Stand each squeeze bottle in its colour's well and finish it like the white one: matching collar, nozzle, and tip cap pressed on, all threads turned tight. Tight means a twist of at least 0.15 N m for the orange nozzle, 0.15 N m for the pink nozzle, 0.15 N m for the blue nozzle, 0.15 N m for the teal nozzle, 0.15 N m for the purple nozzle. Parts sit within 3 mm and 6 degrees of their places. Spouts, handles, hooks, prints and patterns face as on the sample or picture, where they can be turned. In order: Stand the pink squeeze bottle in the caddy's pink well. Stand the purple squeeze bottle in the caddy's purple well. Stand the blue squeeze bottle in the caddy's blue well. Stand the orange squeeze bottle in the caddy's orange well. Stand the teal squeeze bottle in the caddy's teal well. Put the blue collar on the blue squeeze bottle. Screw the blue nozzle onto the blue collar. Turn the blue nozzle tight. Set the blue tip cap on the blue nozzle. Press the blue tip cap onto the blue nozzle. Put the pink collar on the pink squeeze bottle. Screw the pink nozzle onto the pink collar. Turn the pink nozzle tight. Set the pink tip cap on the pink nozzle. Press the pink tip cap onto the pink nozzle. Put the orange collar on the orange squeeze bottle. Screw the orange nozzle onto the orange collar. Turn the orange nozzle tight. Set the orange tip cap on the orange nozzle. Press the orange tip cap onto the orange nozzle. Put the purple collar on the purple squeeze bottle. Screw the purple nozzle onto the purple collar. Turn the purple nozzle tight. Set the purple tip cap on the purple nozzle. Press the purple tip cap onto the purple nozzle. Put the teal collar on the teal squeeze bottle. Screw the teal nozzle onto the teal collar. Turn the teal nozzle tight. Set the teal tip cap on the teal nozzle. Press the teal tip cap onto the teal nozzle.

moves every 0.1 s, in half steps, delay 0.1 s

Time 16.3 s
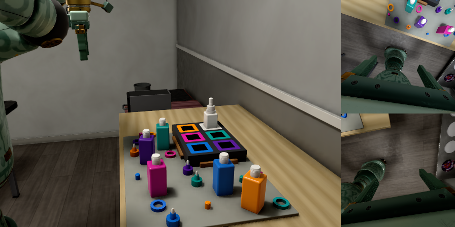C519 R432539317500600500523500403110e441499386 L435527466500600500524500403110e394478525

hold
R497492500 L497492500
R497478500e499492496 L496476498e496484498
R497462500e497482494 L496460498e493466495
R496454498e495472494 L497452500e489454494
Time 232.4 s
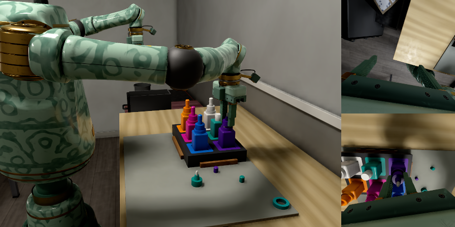C519 R543583459499600501533501405029e506524396 L461551583501600500524499403110e390511589

R499502499500610500500
R500502500500612500500
R499502501500612500500
R499502501501612499500
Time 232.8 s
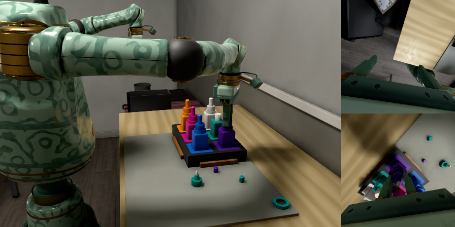C519 R543583459498600500452500412029e506519397 L461551583501600500524499403110e390511589

R499502501501602499500
R499502501500566500500
hold
hold
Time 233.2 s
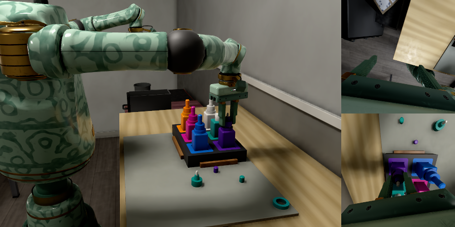C519 R543583459498600500408499460029e506516397 L461551582501600500524499403110e390511589

hold
R500502500500500500510
R500502500500500500508
hold
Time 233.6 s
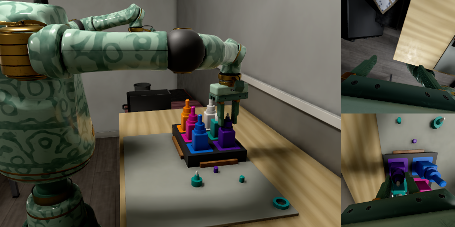C519 R543583459498600500406498465039e506516397 L461551583501600500524499403110e390511589

R497498500
R497498500500474500500
R500498500500430500500
R500500500500398500500
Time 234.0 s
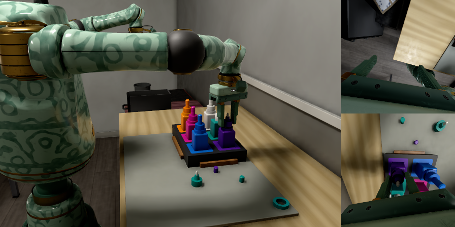C519 R542583459498600500412499452037e506516397 L461551583501600500524499403110e390511589

R499500499500390500500
R499498499500390500500
R500498497500388500500
R501498499497388500500
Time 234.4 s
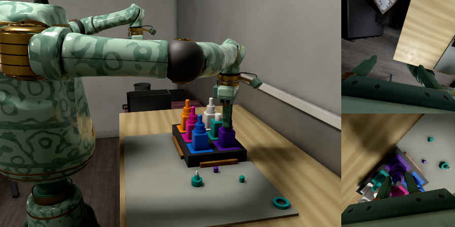C519 R542583459499600501475500403037e506521396 L461551583501600499524499403110e390511589

R500500500497390500500
R499500501500390500500
R497500500500388500500
R499498499499388501500
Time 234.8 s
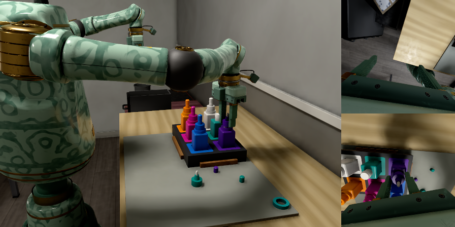C519 R543583459499600501555501417037e506525396 L461551583501600499524499403110e390511589

R500500500499390501500
R500500500500390500500
R499500499500388500500
R499498499500388500500
